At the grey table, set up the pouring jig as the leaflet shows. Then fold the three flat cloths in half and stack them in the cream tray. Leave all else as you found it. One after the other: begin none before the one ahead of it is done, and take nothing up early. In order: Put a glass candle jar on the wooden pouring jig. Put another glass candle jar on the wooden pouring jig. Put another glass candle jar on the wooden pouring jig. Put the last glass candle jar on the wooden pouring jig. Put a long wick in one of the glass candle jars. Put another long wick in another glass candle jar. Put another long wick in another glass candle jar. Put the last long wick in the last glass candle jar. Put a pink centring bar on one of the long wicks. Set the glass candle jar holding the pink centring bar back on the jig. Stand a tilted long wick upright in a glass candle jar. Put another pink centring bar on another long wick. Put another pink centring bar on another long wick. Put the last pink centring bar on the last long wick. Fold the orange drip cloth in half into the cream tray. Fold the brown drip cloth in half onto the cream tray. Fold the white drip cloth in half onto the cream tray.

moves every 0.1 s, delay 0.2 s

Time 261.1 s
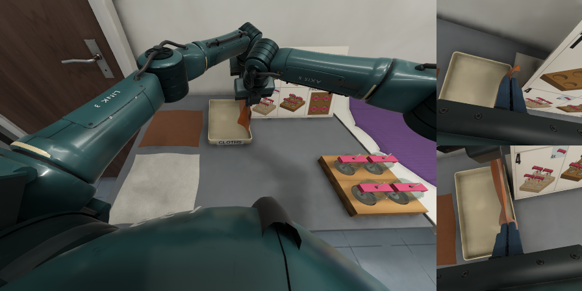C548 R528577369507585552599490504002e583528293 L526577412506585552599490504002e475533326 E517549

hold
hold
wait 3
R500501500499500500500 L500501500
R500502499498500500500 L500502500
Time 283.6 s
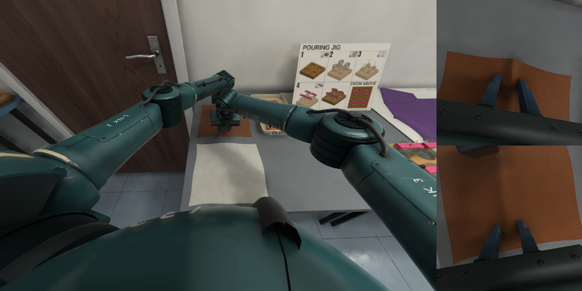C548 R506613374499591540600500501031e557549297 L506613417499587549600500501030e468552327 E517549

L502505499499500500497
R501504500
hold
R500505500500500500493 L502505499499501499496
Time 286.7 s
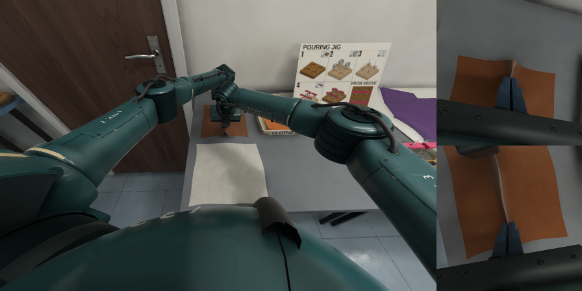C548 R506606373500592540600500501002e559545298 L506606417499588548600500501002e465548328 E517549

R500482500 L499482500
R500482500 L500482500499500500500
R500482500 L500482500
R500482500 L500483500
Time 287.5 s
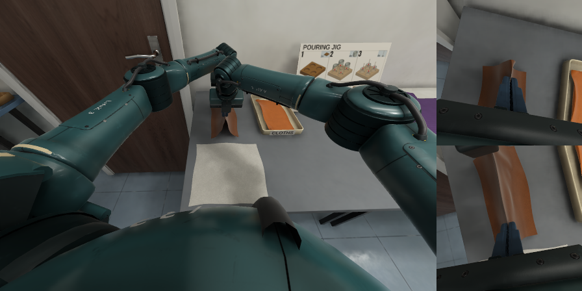C548 R506590373500592539600500501002e560536298 L506590417499588547600500501002e463541329 E517549

R502483497 L502483497
R502483497 L502482497
R502483496 L503483496
R502483495 L502484495e496487500
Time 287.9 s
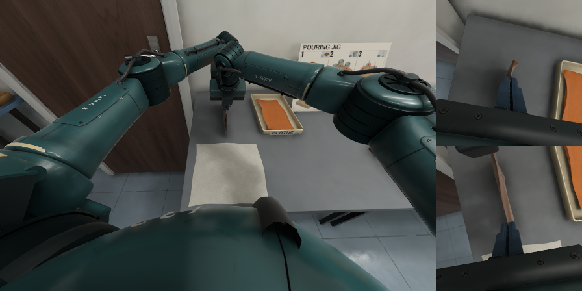C548 R507582372500592539600500501002e561532297 L506582416499588547600501501002e462537330 E517549

R503486496 L502485496e498489500
R502488497 L502488497
R501491497 L502492497
R501494498 L501494498
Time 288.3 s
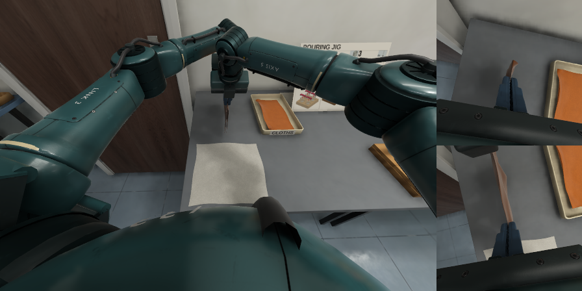C548 R508576370500592539600500501002e564528297 L507576414499588547600501501002e461533330 E517549

hold
L501499500
hold
hold
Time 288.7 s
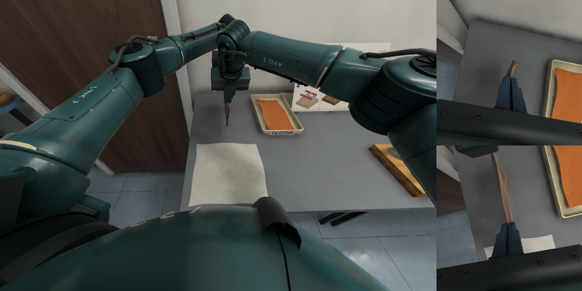C548 R509574370500592539600500501002e564528297 L507574413499588547600501501002e461532330 E517549

hold
hold
hold
B501499500
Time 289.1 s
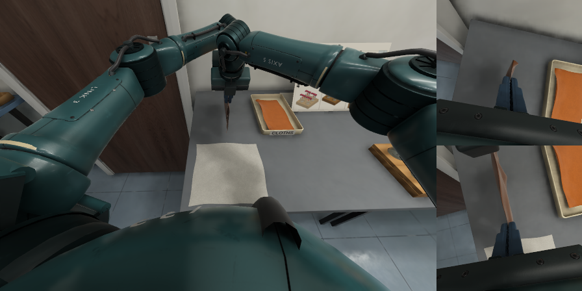C548 R508574370500592539600500501002e564528297 L508574413499588547600501501002e461532329 E517549

B503495500
B506490500
B509485500
R501500500 B512480500
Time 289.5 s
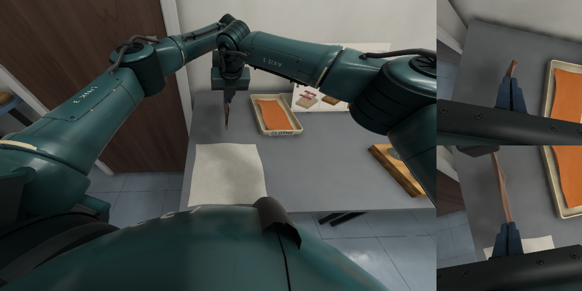C548 R509574370500592539600500501002e564528297 L508574413499588547600501501002e461532330 E517549

B515475500
B517471500
B519469501
B520467501
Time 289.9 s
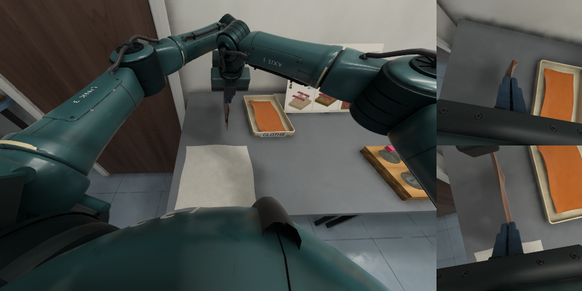C548 R509574370500592539600500501002e564528297 L508574413499588547600501501002e461532329 E517549

B521465500
B522464500
L500500500 B522464500
B521465500
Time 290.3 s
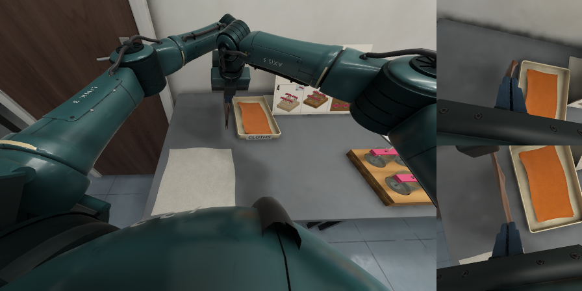C548 R509574370500592539600500501002e564528297 L508574413499588547600501501002e461532330 E517549

B520466501
B519469501
B517472500
B515476500
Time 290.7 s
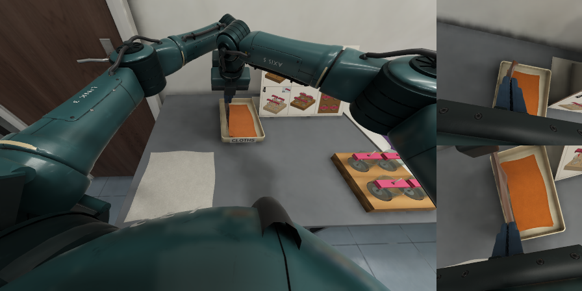C548 R508574370500592539600500501002e564528297 L508574413499588547600501501002e461532330 E517549

B512480500
B509485500
B506490500
hold
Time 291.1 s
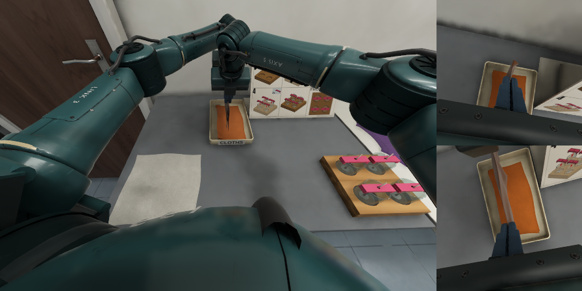C548 R508574370500592539600500501002e564528297 L507574413499588547600501501002e461532329 E517549

hold
hold
hold
hold
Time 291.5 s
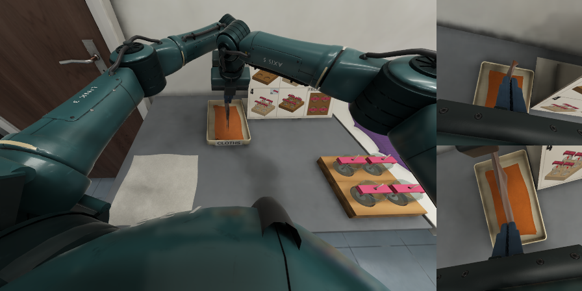C548 R509574370500592539600500501002e564528297 L508574413499588547600501501002e461532330 E517549

R502500500 L502500500
R505501499 L505501499500500499500
R509502498500499499500 L508501498
R511502498 L510502498500499499500
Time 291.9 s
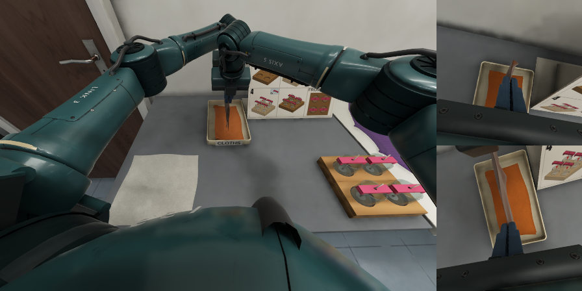C548 R509574369500592539600500501002e565528297 L509574413499588547600500501002e462532329 E517549

R512502498500500498500 L512502498500499498500
R514502498500500498500 L514502498501499498500
R514502497500499498500 L514502498501499498500
R515502497500499498500 L514502498500499498500
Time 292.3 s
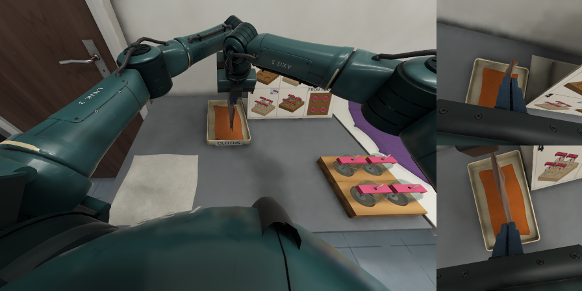C548 R515575369502592540600497502002e570527296 L514575412501588548600498502002e466533329 E517549

R514503498500499498500 L514503497500500497500
R514504498500499498500 L513504498500500497500
R513506498500499498500 L512506499500499497500
R511508499500500498500 L511507499
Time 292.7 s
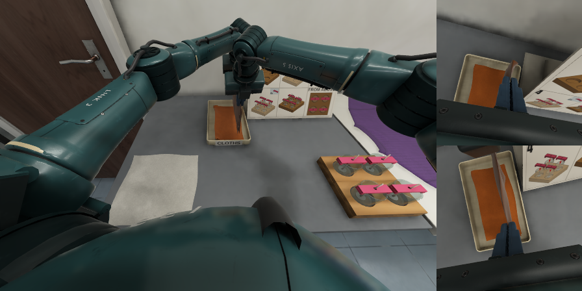C548 R521577368504592540600494504002e575528295 L520577411504588548600494503002e470534328 E517549

R509508499500500498500 L509508499501500498500
R507508500500500498500 L506508500501500498500
R505507500500500498500 L504506500500500498500
R503505500 L503504500
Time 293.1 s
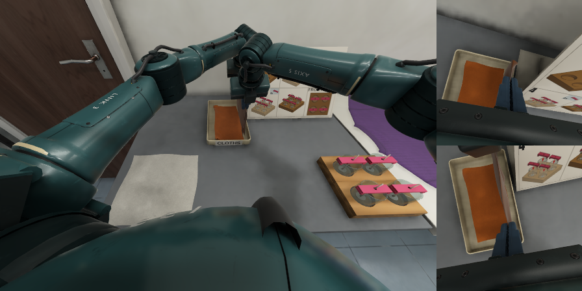C548 R525580367506591540600492504002e578529295 L524580411506587548600491504002e472536327 E517549

hold
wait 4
R499500500
hold
hold
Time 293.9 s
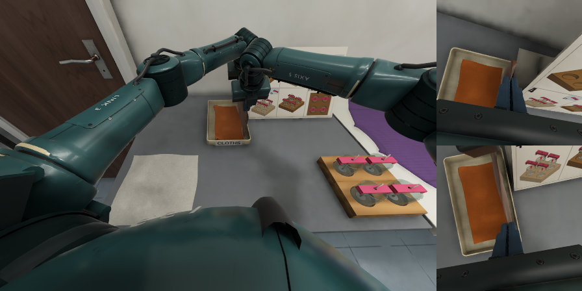C548 R526581367507591540599491504002e578529295 L524581411507587548599490504002e473536327 E517549

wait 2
R499502500 L500502500
R498504500500500499500 L499505500
R497507500 L497508500
R497509500 L496510501
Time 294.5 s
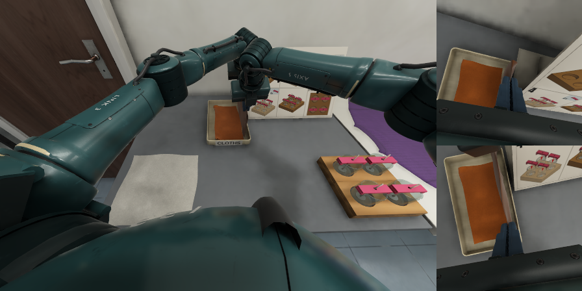C548 R525582367507591540599490504002e577529295 L524581411507587548599490504002e473537327 E517549

R495511500500500499500 L494511501500500499500
R493511500 L493510500500500498500
R491510499500500499500 L491510500
R491509499500500498500 L491510500500501498500
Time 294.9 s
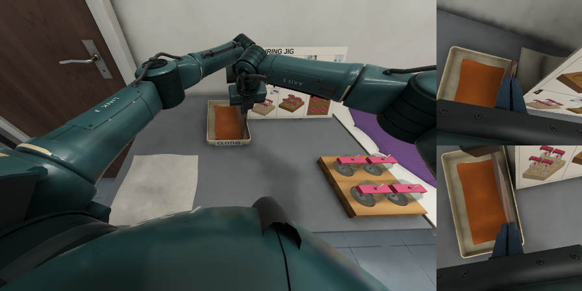C548 R524586368509591540599489504002e575531296 L522586411507587548599490504002e468539328 E517549

R491509500 L491510500
R490509500500500498500 L490509500500500498500
R491509500 L491508500
R490509500500500498500 L490509500499500498500e487502502
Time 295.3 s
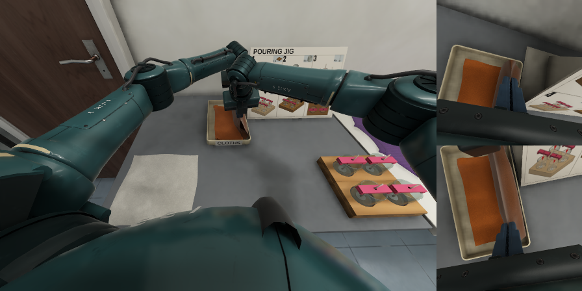C548 R520590367510591540599487504002e571533297 L518590411510587548599487503002e461542330 E517549

R491509500 L490509500
R490509500500500498500 L491509500500500498500
R491509500 L491509500
R490509500501500498500 L490509500500500498500
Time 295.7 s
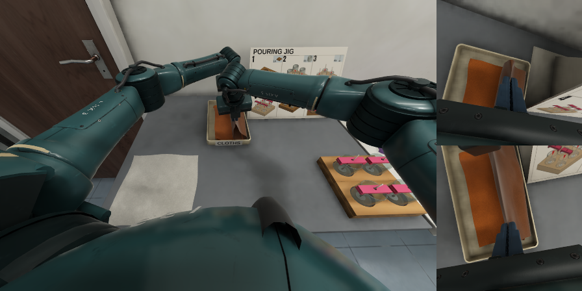C548 R515594367513591540599484504002e566535297 L514594411512587548599485503002e456544330 E517549

R490508500 L490509501
R489508500500500499500 L490509501499500499500
R490508500500500499500 L491508500499500499500
R490508500 L490508500500500498500
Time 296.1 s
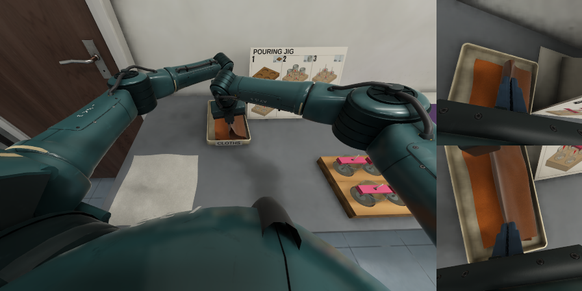C548 R511598367515590541598482503002e560537298 L510598411514587548598483503002e451546330 E517549

R490508500501500499500 L489508500
R490508500 L489508500499500499500
R489508500500500499500 L489508500499500499500
R489508500500499498500 L489508500
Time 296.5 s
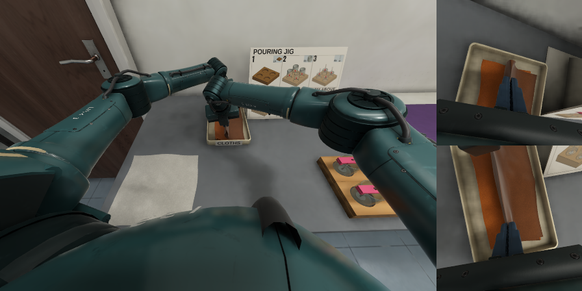C548 R507601367516590541598481503002e555540298 L505601411515587547598481504002e446548330 E517549

R489508500 L489508500500500499500
R490507500501500499500 L490508500499500499500
R491507500 L491507500499500499500
R492505500501500499500 L493505501
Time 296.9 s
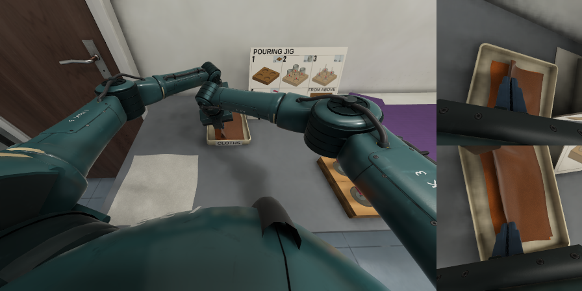C548 R502605367518589542598479504002e549542297 L500605411517587547598479504002e442550330 E517549

R495504500 L495504500500500499500
R496503500 L496503500
hold
hold
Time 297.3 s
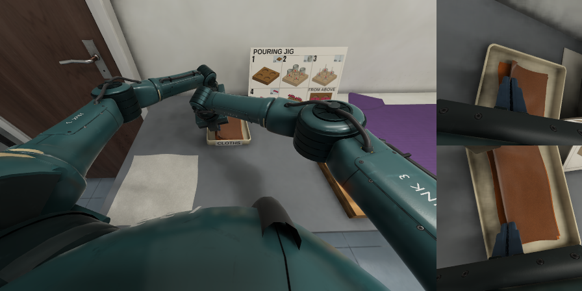C548 R499607367519589543597478503002e545544297 L498607411518587546597478504002e439551329 E517549

L500500500
hold
R500500500500500500514 L500500500500501500514
hold
hold
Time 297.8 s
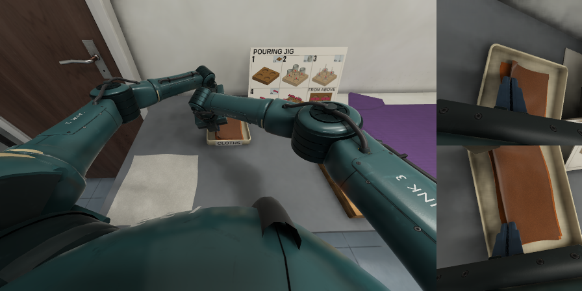C548 R499607367519589543597478503002e545544297 L497607411518587546598478504002e439551329 E517549

hold
hold
hold
R497499499e500506499 L496499500500499501500
R494497499500500501500e499509499 L493497500
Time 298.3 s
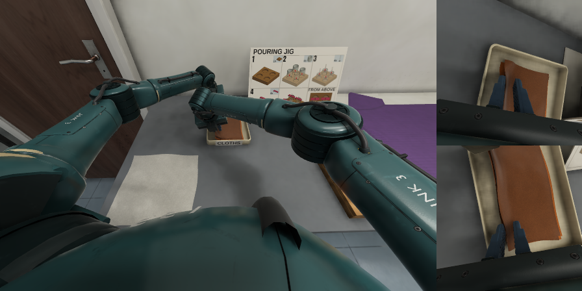C548 R499607367519589543597478503016e545544297 L497607411518587546598478503016e439551329 E517549

R492493500500500502500e498505499 L492493500500500502500e494492500
R492489499500500503504 L492489499500500503504
R495485498500500504500 L494484498500499504500
R498482498500500505504 L497482497500499505504
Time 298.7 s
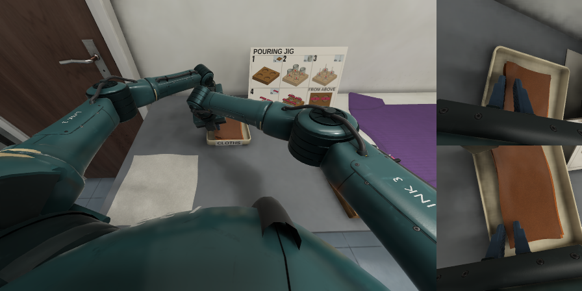C548 R496605367517589542598480503017e545545296 L494605411516587546598480504016e437548329 E517549

R501482496500500505500 L501481495501500505500
R501483492499500505504 L502483492501501505504
R503486488499500504500 L503486489500500504500
R504488485499501503505 L505489486500500503505
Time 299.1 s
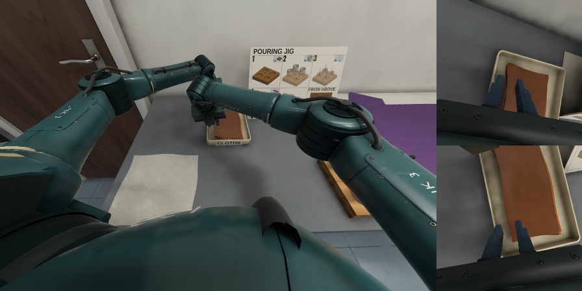C548 R495597365510590542599487504028e551541297 L494597409510588547599487504027e436544330 E517549

R505491484499501503500 L506490484500500503500
R505491484500500503503 L505491484500500503503
R505491484500500503500 L505492484500501503500
R505493483499500502500 L506492483500501502503
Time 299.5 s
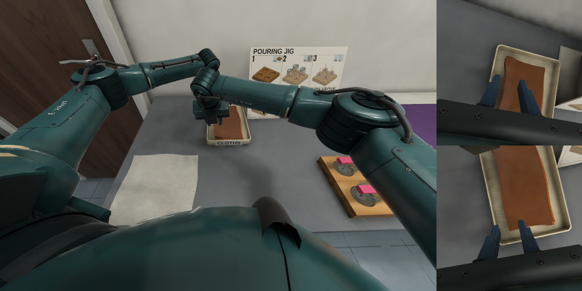C548 R497592359506591541600492503036e560539298 L496592403505588547600492504036e435541330 E517549

R505496482499501501500 L507495482500500502500e498492500
R506498481499501501504 L507498481
R506500481 L507500481500501501500
R506500481500500501500 L506500481500501501504
